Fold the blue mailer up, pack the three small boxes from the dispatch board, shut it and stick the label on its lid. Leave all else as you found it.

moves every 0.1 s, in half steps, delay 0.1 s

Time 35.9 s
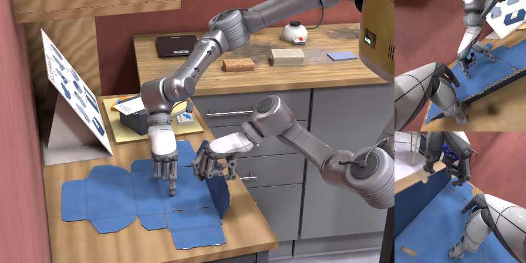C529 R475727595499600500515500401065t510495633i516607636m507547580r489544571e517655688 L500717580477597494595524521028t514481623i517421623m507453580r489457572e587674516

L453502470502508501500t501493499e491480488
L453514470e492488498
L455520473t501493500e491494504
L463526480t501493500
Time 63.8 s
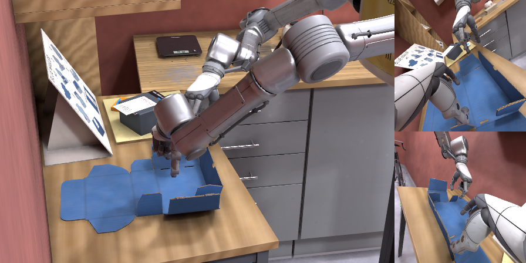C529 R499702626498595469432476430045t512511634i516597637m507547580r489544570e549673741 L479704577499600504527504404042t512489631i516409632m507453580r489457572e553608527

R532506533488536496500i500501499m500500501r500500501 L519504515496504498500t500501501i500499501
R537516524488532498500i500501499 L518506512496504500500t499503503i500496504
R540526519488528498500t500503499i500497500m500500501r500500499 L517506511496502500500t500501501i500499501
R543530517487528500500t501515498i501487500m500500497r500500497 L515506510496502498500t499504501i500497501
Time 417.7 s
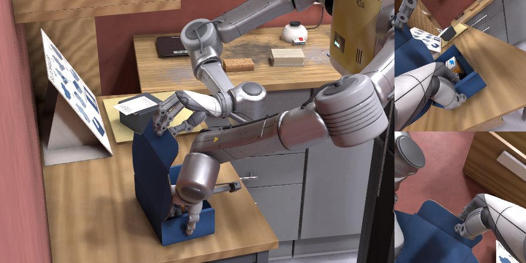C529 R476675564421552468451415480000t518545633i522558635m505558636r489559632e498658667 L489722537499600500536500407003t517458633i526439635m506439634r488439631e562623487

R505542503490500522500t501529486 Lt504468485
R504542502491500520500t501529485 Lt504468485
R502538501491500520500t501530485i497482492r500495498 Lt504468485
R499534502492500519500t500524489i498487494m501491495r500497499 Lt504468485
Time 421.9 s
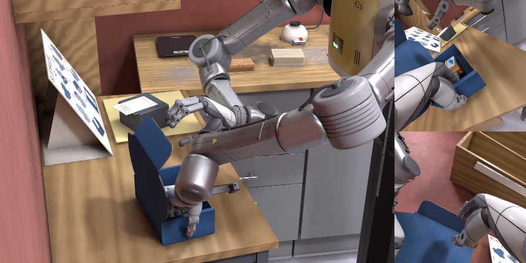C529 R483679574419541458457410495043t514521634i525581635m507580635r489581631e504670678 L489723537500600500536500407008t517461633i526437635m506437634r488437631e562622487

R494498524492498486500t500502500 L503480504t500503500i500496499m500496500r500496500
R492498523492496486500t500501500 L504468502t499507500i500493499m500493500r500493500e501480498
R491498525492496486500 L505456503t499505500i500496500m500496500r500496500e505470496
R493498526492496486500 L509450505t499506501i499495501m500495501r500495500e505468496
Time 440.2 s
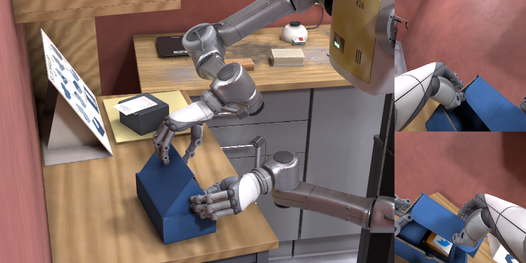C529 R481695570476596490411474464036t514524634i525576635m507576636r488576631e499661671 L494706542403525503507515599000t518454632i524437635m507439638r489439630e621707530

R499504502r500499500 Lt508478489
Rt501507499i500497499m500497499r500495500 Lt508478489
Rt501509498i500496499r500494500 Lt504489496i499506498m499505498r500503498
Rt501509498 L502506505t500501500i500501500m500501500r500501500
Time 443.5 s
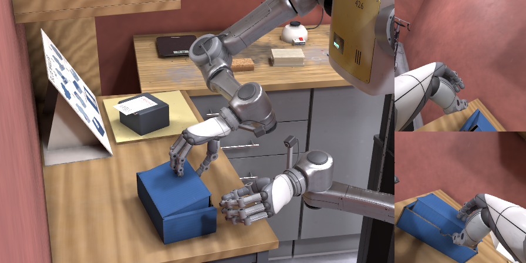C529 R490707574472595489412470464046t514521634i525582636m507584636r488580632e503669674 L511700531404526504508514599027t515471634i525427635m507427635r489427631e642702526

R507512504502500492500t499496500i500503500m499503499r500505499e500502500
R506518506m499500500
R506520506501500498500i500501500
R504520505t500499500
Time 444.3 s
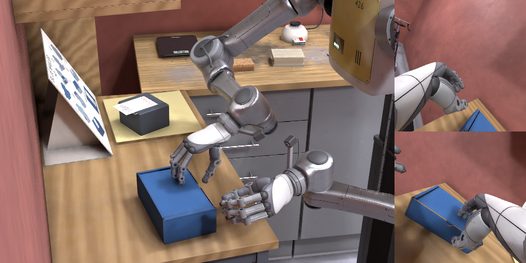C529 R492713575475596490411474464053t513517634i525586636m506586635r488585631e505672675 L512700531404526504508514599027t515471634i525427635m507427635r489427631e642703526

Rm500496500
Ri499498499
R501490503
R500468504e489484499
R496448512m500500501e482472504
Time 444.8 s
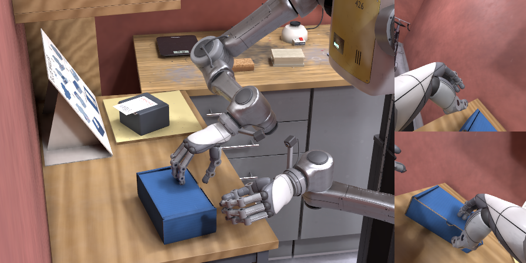C529 R492710575476597490410474464050t513517634i524584635m506583635r488585631e504670675 L511700531404526504508514599027t515471634i525427635m507427635r489427631e642703526

R490438522502500496500i501500501m500502501
R476444544505498491500t500502500m500500501r500498500
R459458571509494484500t500507499i500497500m500498499e473454574
R448472592511492479500t500502500i500498500m500498500r500498500e476444594
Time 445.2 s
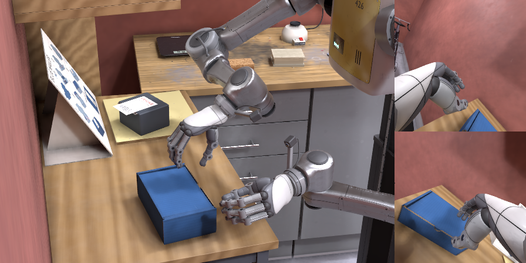C529 R487699584482598494410481461048t513519634i525584635m506583635r488584631e499662684 L512700531404526504508514599027t515471634i525427635m507427635r489427631e642703526

R445478598514492478500t500506500i500496500m500497500e483444598
R446478596514492478500t500499501i500499500m500499500e488440594
R444478595512492477500t500503500i500498500m500499500r500498500e493434589
R444478595512492477500t500499500m500499500r500497500e500436584
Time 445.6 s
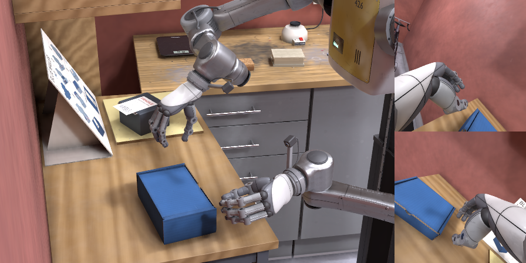C529 R475695605499600503411501454043t514522634i525581635m506581635r488583631e496649705 L511700531404526504508514599027t515471634i525427635m507427635r489427631e642703526

R444478595513492480500e503434574
R444480595513492480500t500501500
R445480593512492477500t500506500i500497500m500499500r500499500
R445482593512492477500t500501500i500499500m500499500
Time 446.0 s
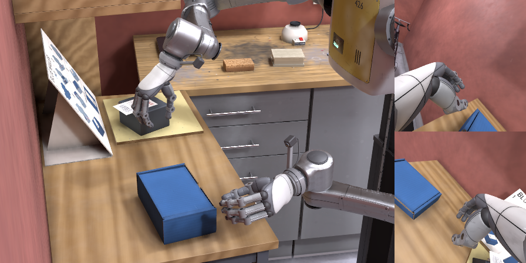C529 R465692623513598512415517450041t514523634i525580635m506580635r488580631e498636720 L511700531404526504508514599027t515471634i525427635m507427635r489427631e642703526

R441484593514492478500t500502500i500498500m500498500r500498500
R438490589514492478500t500508498i500495499m500496499r500497500
R433498586513492480500t500501500i500498500m500498500
R430502583513492480500t500504500i500497500m500498500r500498500
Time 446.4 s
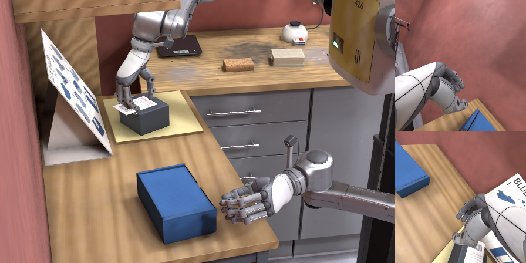C529 R452689644529593522423536447031t515529633i525575635m506577635r488578631e499627725 L511700531404526504508514599027t515471634i525427635m507427635r489427631e642703526

R430504583513492480500t499497501i500501500
R435510574512492482500t499500500i500499500r500498500
R445520564511494483500t500498500m500499500e481498460
R465530543508496489500t500499500
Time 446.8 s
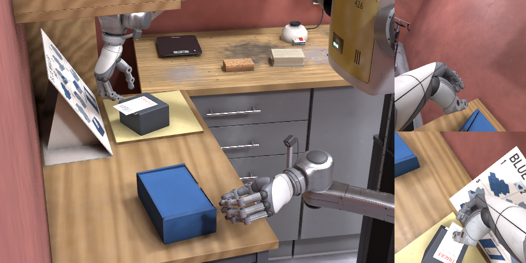C529 R436692663543584533434554447031t515527634i525574635m506575635r488575631e496626719 L511700531404526504508514599027t515471634i525427635m507427635r489427631e642703526

R485536519
R500532504
R503514499
R503502499
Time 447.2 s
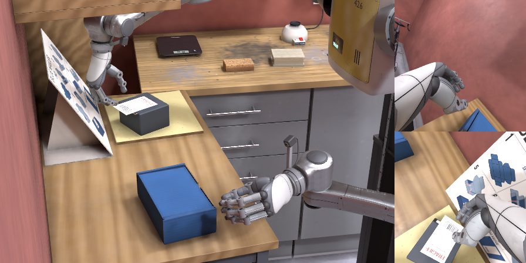C529 R434698665544583535436556448031t515527634i525574635m506575635r488575631e495628717 L511700531404526504508514599027t515471634i525427635m507427635r489427631e642703526

hold
hold
hold
hold
R505496498
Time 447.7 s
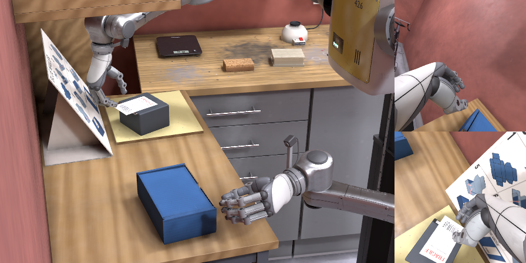C529 R434698665544583535435556448031t515527634i525574635m506575635r488575631e495628717 L511700531404526504508514599027t515471634i525427635m507427635r489427631e642703526

hold
hold
hold
R503516499
R504534500
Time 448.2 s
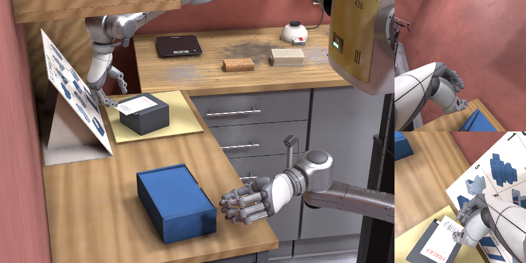C529 R434698665543583535435556448031t515527634i525574635m506575635r488575631e495629717 L511700531404526504508514599027t515471634i525427635m507427635r489427631e642703526

R504542502
R503540506
R512526511
R522512514
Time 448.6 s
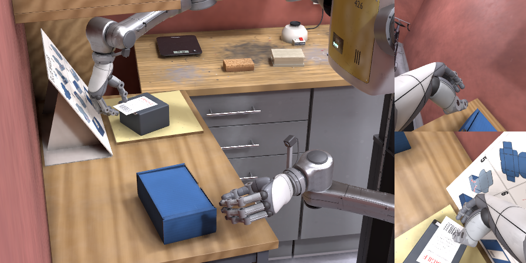C529 R435708666544583535436556448031t515527634i525574635m506575635r488575631e496633717 L511700531404526504508514599027t515471634i525427635m507427635r489427631e642703526

R524502515
R521498516t500501500i500499500m500499500r500499500
Ri500499500m500500501r500498500
R504494502t500505499i500497500m500499500r500495500
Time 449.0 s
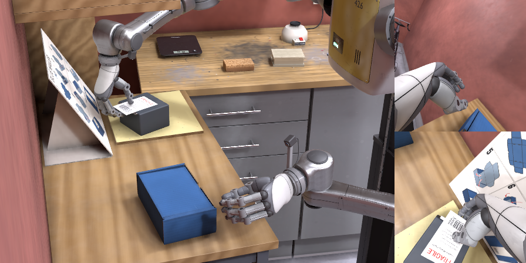C529 R439708669543583535435556448030t515527634i525574635m506574635r488574631e498633722 L512700531404526504508514599027t515471634i525427635m507427635r489427631e642703526

R501492498t500502500i500498500m500497500r500498500
R501492498t500503500i500496500m500494499r500496500
R501492498t500502501i500496500m500495500r500496500
Rt500503500i500496500m500495500
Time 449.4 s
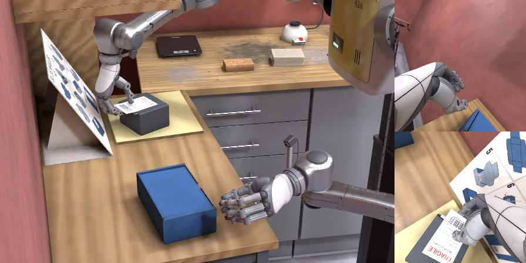C529 R438707669544583535435556448023t515531634i525570635m506570635r488570631e498633721 L511700531404526504508514599027t515471634i525427635m507427635r489427631e642703526

R503494499t501503500i500496500m500496500r500496500
R501492498t501504500i500496500m500495500r500496500
R501492498i500496500m500495500r500496500
R501494498t501504500i500495500m500495500r500496500
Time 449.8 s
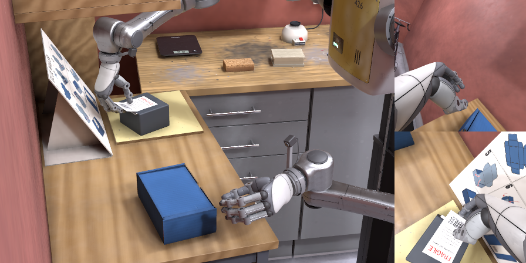C529 R438706669544583535435556448012t516535634i525564635m506564635r488564631e498632721 L511700531404526504508514599027t515471634i525427635m507427635r489427631e642703526

R502494501t501504500i500495500m500495500r500496500
R503492499t501504500i500495500m500495500r500496500
R503494499t501504500i500495500m500498500r500496500
Rt501504501i500495500m500501500r500496500
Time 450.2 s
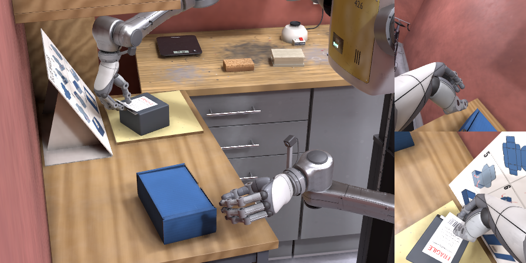C529 R438705669544583535435556448003t517539634i525559636m506558635r488560631e498632721 L511700531404526504508514599027t515471634i525427635m507427635r489427631e642703526

Rt501504500m500502500r500496500
Rt501505500
Rt500505498i499496498m500497499r500496500
Rt501509496i498493497m500496498r500496500
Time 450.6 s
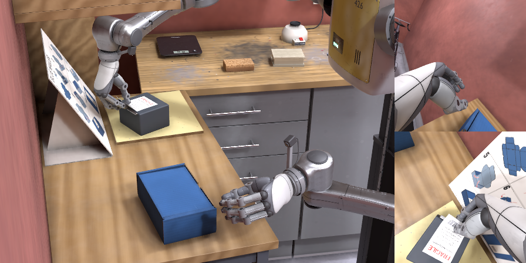C529 R438705669544583535435556448000t517543635i525556636m506560635r488555631e498632721 L511700531404526504508514599027t515471634i525427635m507427635r489427631e642703526

Rt501513494i498491496m500495498
Rt501513495
R503494499t501512496 L501498498498502499500m500501500r500501500
R501478498t501512496 L500492496495510488500
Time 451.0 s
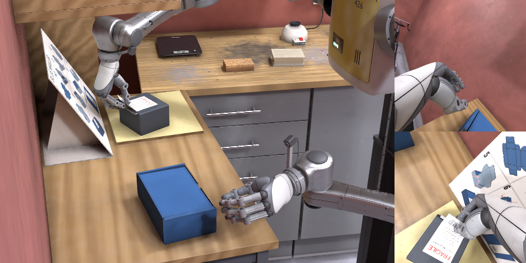C529 R438705669544583535435556448000t517543634i525555635m506557634r488552631e498632721 L511700531404526504508514599027t515471634i525427635m507427635r489427631e642702525

R501456498502498501500t501512496 L500486491492518477500
R506436497502494501500t501512496e495464502 L501484489489522474500
R515422497501488498500t501512496 L499484488490524472500t500499500i500501500
R526410494503482495500t501512495 L499484490490524472500t500497500e479444418
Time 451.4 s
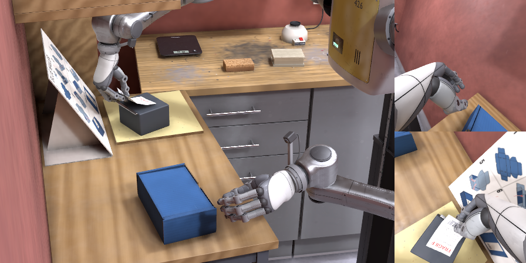C529 R439695668542583537437556446000t517544634i525555635m507557635r488552631e498625723 L511698530410542515524518596027t515471634i525428635m507428635r489428631e641694512

R533408486505478496500t500512495 L498484492488522471500t501492498i500503499m500502499e472438417
R534434475505472496500t500512496m500496498 L498484492488522471500t500499500i501500500m499500500e468434421
R532466467504466497500t500512496 L499484490488524471500t500502501i500500501m500500501r500501500e467428423
R531486460504462497500t500512496 L496484491490524472500t499500500i500500501m500499500e465422426
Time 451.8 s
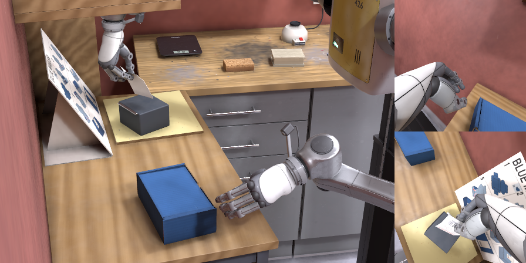C529 R445680665536581546449559437000t517544634i525555635m507557634r488551631e497618723 L511696528425561525544518588021t516467633i525429635m506429635r489428631e635680495

R532494454504462497500t500512496 L496484491490522472500t500502500m500501500e461418433
R536498451504462497500t500512496 L498484492487522473500
R536498451504462497500t500512496 L497484494487524473500t500501501r500501500
R536498451501464498500t500512496 L496484495488524471500
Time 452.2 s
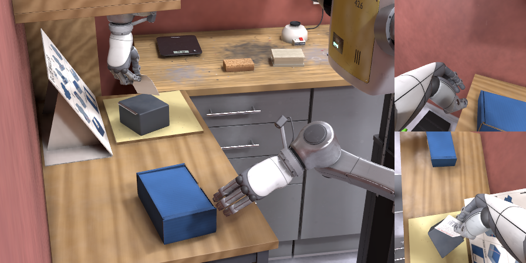C529 R452679654520579558473561426000t517544634i525555635m507557634r488551631e494618717 L510694526447579531564513576023t515469634i525430636m506430635r489429631e628663483

R535500453501464498500t500512495 L496482495488524471500
R535500453503462499500t500512495m499496498 L495484497490524472500
R535500453503462499500t500511496 L493486496490522472500i500501500m500501500
R533500452504464497500t500511496 L492488498488522471500
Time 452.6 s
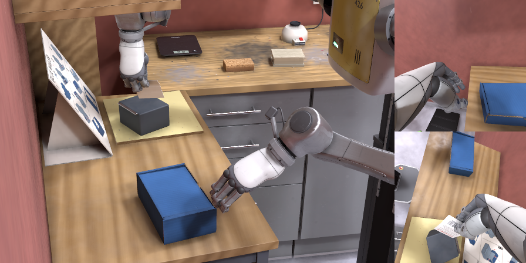C529 R458679643503578563495563422000t517544634i525555635m506557634r488551631e492619710 L509692525470590532578503563022t515468635i525430636m506430635r489429631e618647475

R533500452504464497500t500511496 L491488500488524471500
R529500454501462498500t500512496i498493497 L491488500490524472500
R527500455500462500500t500512496 L490488501489524474500t500499500i500501500r500501500
R527500455500464500500t500512496 L492488502489526478500
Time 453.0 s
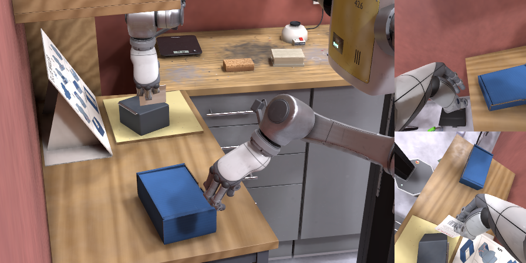C529 R463679634488577563515564425000t517543634i525555635m506557634r488551631e489620702 L508690525493596528586492550022t515468635i525431636m506431635r489430631e608636473

R524500456500464500500t500511496e491496459 L492490502490530485500m500501500r500501500
R524502456502462501500t500511496e492498457 L492492502490534493500
R524502456502462501500t500511496 L491492504492536498500t500499500i500501500r500501500
R522500455499464502500t500511496 L490492506494536499500
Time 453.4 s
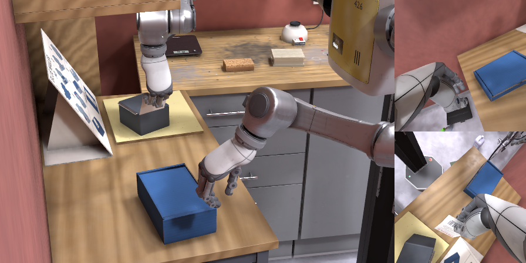C529 R467680623470576558535565433000t517544634i525555635m506557634r488551631e488620693 L507689525508598520595487530020t516468635i525431636m506431635r489431631e603632473

R522500455499464502500t500511496 L489494508494536499500m500501501
R523502458500462500500t500511496 L486496508492536498500
R520502459500462500500t500511496 L488496509492536498500t500499500i500501500m500501500r500501500
R520502459502462501500t500511496 L488496509494536499500
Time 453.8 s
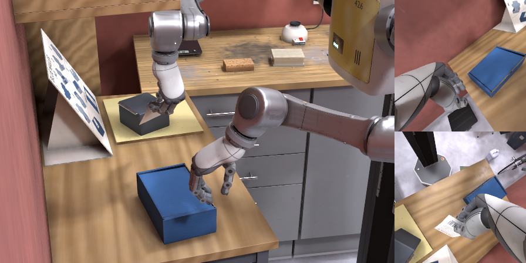C529 R471680612454575547552566445000t517544634i525555635m506557634r488551631e487621685 L504688525514598512599486503018t516467635i525432636m506432636r489431631e598629473

R521502457502462501500t499511496 L487496511494538499500e470486504
R518502458499464502500t499511496 L487496511492538498500
R516502458499464502500t499511496 L487496511492536498500t500499500i500501500m500501500r500501500
R516502458500462500500t499511496m500495498 L487496511494536499500
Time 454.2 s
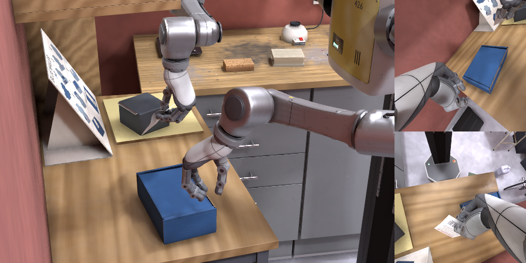C529 R474681602442575533564567462000t517543634i525555635m506557634r488551631e487621677 L501688527517599502596484476017t516466635i525433636m506433635r489432631e592626474

R516504458500462500500t499511496 L489496512494536499500
R513504459499462502500t499511496i498494498 L489498512494536499500
R511504458498462504500t499511496 L487498511493536501500t500499500i500501500m500502500
R511506458499462502500t499511496 L483498514498534504500r500501500
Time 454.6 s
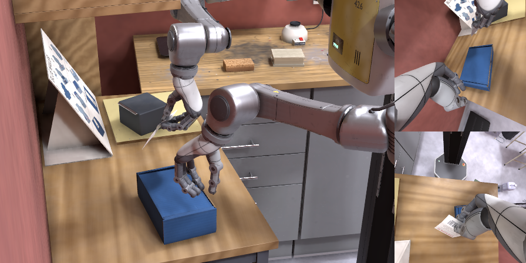C529 R476682590434574513572567485000t517543634i524555635m506556634r488551631e487622670 L498688528517598491584481449014t516465635i525434636m506434635r489433631e586626476

R510506460499462502500t499511496i499493497 L478500515504532509500t500498500i500502500
R509506459499462502500t499511496 L473504517509532512500t500496499i500502499r500503500
R509506457499462502500t499511496 L467506519515530515500t501492498i500505499m500502499r500504500
R509504459499462502500t499511496 L464508519518528517500t500499500i500501500m501500500r500501500
